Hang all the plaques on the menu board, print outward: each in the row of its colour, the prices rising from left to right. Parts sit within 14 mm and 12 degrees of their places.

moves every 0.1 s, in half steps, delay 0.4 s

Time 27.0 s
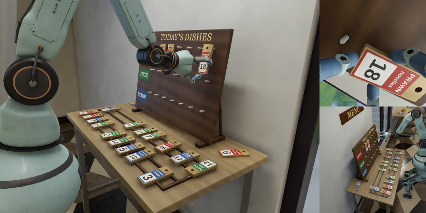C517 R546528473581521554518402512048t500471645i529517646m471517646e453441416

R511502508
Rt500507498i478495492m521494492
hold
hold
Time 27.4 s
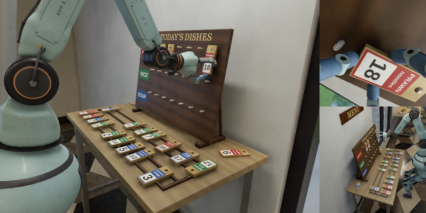C517 R551528476581521554518402511048t500471645i529517646m471517646e456443419

Rm522494492
Ri478494492
R500498500t500506498
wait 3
R498500501t500503499i488497497m511497497
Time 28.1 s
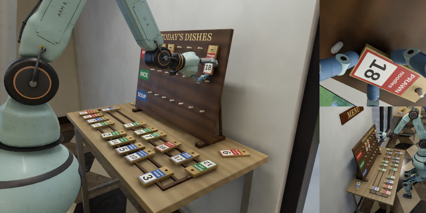C517 R552529477581521554518402511048t500471645i529517646m471517646e457444419

R497500499t500501500i499500500m501500500
R496498497t500498500i502501500m498501500
R494498496t500496500i503502500m497502500
R483496488t500487500i509505500m491505500
R467498479497500504500t500481501i515509500m484509500
R443516466488500515500i511506500m489506500
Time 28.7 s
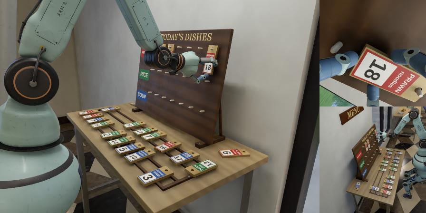C517 R551528477581521554518402511049t500471645i530518646m471517646e457444419

R425536457476500528500i506503500
R426558459472500534500m499500500
R431574465470500538500
R439584472469498540500
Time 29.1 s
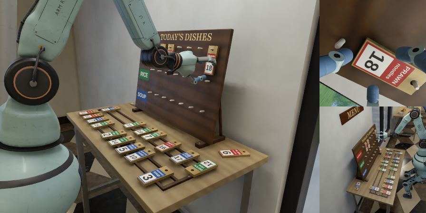C517 R549528475581521554518402511063t500463646i535521646m465520646e454442417

R446586478469498540500
R450588480469496540500
R453590483469496540500
R456592484470496542500
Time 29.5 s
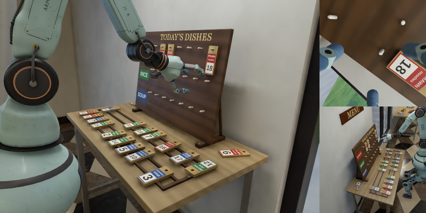C517 R533538466575546549537411527084t500450646i544525647m456525646e444437412

R460590487470496542500
R464594487470496542500
R465596488470496542500
R469596491471496544500
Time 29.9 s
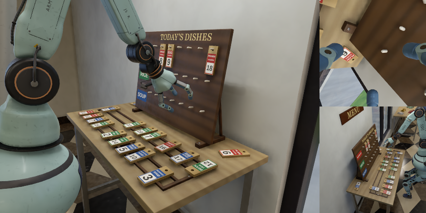C517 R519560461553578534561437548084t500450646i544525647m456525646e446438414

R472594494472496543500
R482572496479496530500
R492546497488498520500
R497522499494500510500
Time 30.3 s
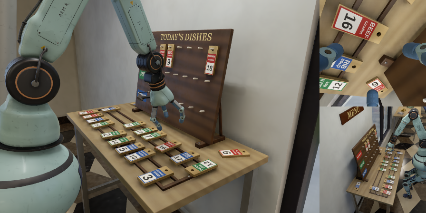C517 R511580457525596516574471560084t500450646i544525647m456525646e458446423

hold
hold
hold
R500518500t500512500i490494500m511494500
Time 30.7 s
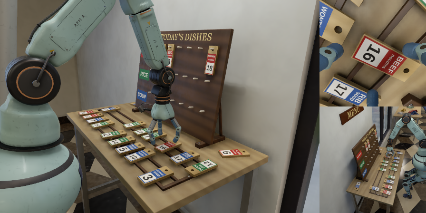C517 R506596456501600501576499565084t500450646i544525647m456525646e471457432

R500538500
R500540500t500512500i490494500m511494500
R500532500t500511500i489494500m510494500
R500520500t500502500i497498500m503499500
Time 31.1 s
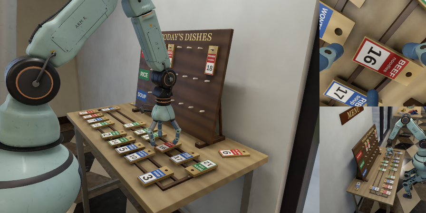C517 R506597456499600500576501564084t500450646i544525647m456525646e472458433

R500512500t500507499i491495498m509495498
Rt500511496i485492494m516492494
Rt500516495i480489492m520489492
Rt500514495m519490493
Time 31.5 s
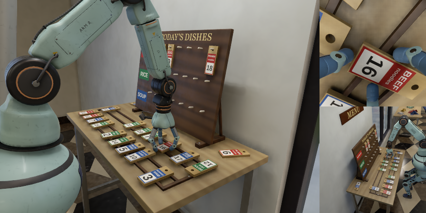C517 R506605456499600500576501564058t500464647i533519647m468518647e476463435

Rt500511496
Rt500508497i480493493m519493493
Rm520494493
R500498500i480494493
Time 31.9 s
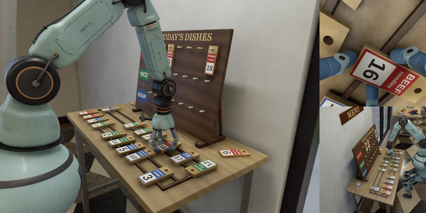C517 R506606456499600500576501564047t500471645i530515645m471515645e476464436

R500482500501500497500
R501462502504500494500i480495493m520494493
R505430506515502481500i479495493m520495493
R509406513524504468500t500507498m521495493
R514394520529504461500
R518394527531502460500i479495493m521495493
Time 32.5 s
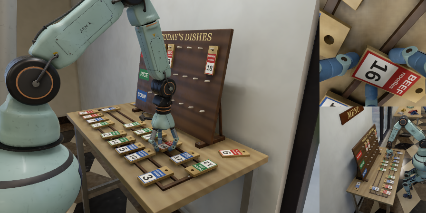C517 R506605456500600500576500564046t500473645i529514645m471514645e475463435

R523390533534502456500
R527388536534504456500m522495493
R532384542535502453500t500506498i479495493
R536386545537502453500m522496492
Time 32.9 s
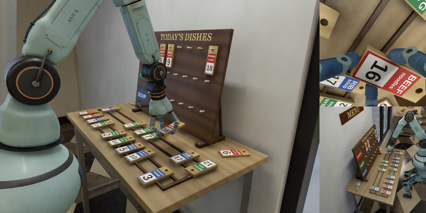C517 R508589458517598512576479562045t500473645i529515645m471514645e462449427

R539392547536502455500i479496493m522495492
R544392552536504455500t500505498
R550398555534504456500m522495492
R556408557532504457500i479496493m522496492
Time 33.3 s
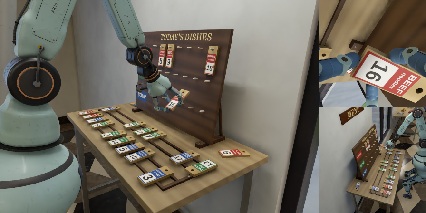C517 R514565466548581534564441550046t500473645i529515645m471515646e447439416

R552438550526504467500
R540470536516502479500i479497493
R523490520t500504499
R508500507503500496500
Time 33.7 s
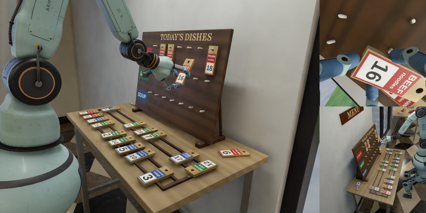C517 R525537479573545551536411527046t500473645i529515646m471515646e443437414

Rt500503499
R500502500i478497493m522497493
hold
hold
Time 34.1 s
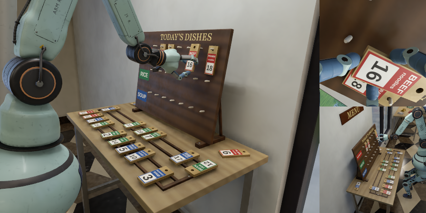C517 R534527487580525554520403515046t500474644i529516646m471516646e448440419

R507502505501502497500m522497492
R516504510t500502499
R521506514i478497493
R523504515
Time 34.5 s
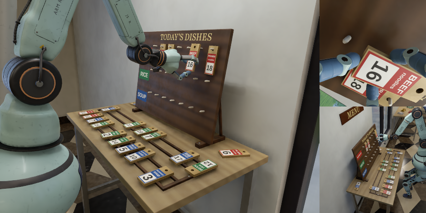C517 R535528487580524554520403514046t500473645i529516646m471516646e448440420

R521504516
R518502513t500502500i478498493
R510502506
hold
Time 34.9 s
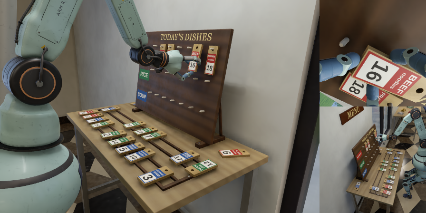C517 R537528489581523554519403513046t500473644i529516646m471516646e451442422

R500500500
hold
Ri483498495m517497494
Rt500501500i494499499m506499499
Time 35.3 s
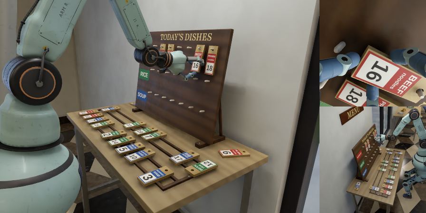C517 R541529491581523554519403514046t500473645i529516646m471516646e453444424

R499498498t500499500i501501500m499500500
R496498497t500497500i503502500m498502500
R493500495t500494500i504503500m496503500
R479498484t500480501i515509500m485510500
R468498467491498500500t500481501
R476506438461494497500t500485501i509505500m491506500
R494520413433490496500t500493500
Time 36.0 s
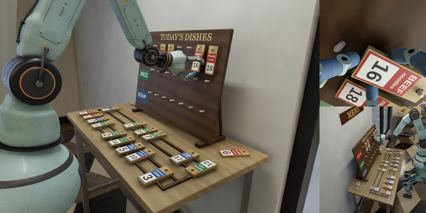C517 R541529491581523554519403513049t500473645i531517646m469516646e453443424

R514532408420486497500i499500500
R529538420420480500500
R548542431419474503500
R562546437422470506500
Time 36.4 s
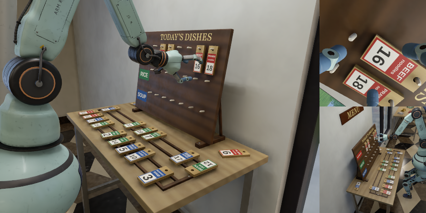C517 R536529484580529552518405526083t500453646i544525646m456525646e448440419

R576550446428466507500
R581552452434464511500
R570546461445466512500
R554538470461470511500
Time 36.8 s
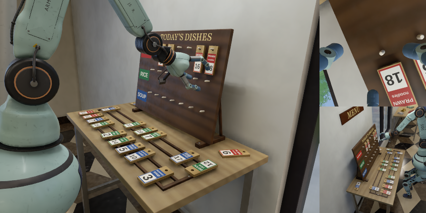C517 R541538465573556539508436576084t500450646i543525646m456525646e445438413

R546534475470472511500
R551540477466464513500
R560552477458452514500
R563560482459446516500
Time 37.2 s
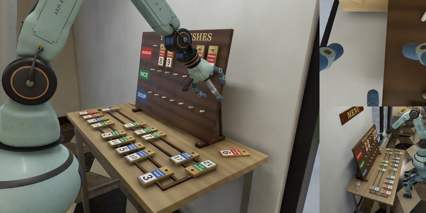C517 R557549455560576524488480597084t500450646i543525646m456525646e458444416

R559560488462442519500
R554560495467440519500
R549560500471440517500
R545560504475440517500
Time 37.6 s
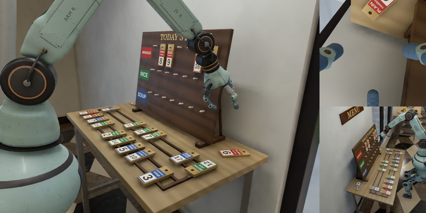C517 R567558450546587517461502592084t500450646i543525646m456525646e472452418

R538560508479440517500
R531562509483440515500
R525560510485444514500
R519562511487444513500
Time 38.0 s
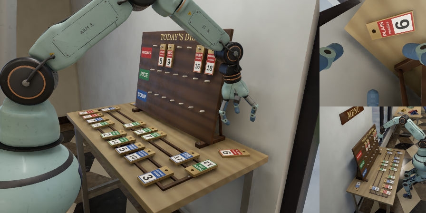C517 R578570448529595511428513568084t500450646i543525646m456525646e489470421

R512566510489444514500
R505558506493456513500
R502546504496472509500
R499526503497486504500
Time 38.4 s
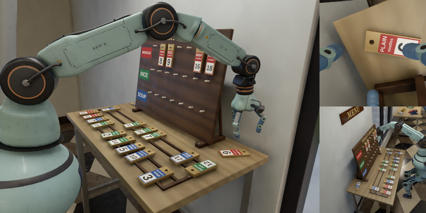C517 R585585450510599505403509523084t500450646i543525646m456525646e501492424

R498510501500494500500
hold
hold
hold
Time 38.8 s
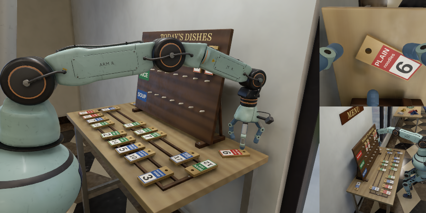C517 R586597451499600500400499490084t500450646i543525646m456525646e506513426

hold
R502520499t500507500i494496500m506496500
R502540499t500512500i490494500m511494500
R502544499t500512500i490494500m510494500
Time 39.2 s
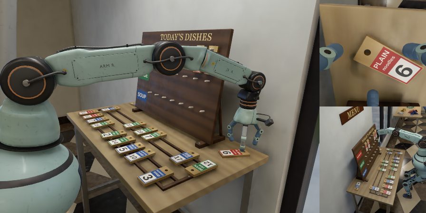C517 R586598451499600500401499488084t500450646i543525646m456525646e506514426

R501532502t500512500i490494500m510494500
R498520501t500507500
R500510500t500504499i495497499m505497499
R500504500t500508498i488493497m512493497
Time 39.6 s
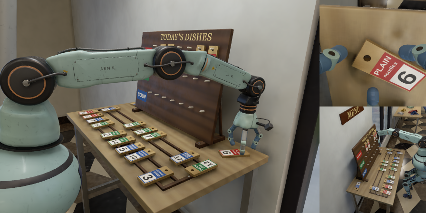C517 R586603451499600500401499488074t500456646i539523646m461523646e507518426

R500504500t500513496i482490493m519490493
R500502500t500513496i481490493m519490493
hold
Ri482492494
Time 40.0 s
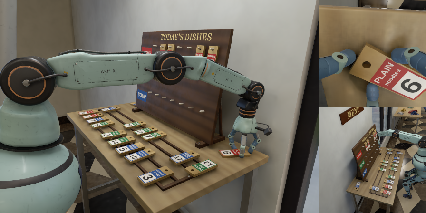C517 R586607451499600500401499488053t500467646i531517646m469517646e507521426

hold
R500498500
R499480498500502500500
R496454496
R482420487499504503500
R465396479496506506500
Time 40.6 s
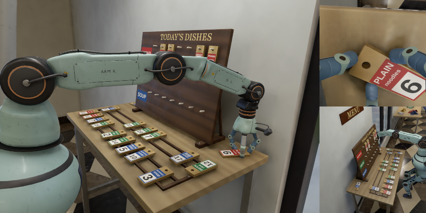C517 R586608451499600500401499488048t500470645i529515646m471515646e507522426

R449388479496506506500t500510497i481493494m519492494
R438394484494504505500
R428396489493502504500
R417400499490500503500
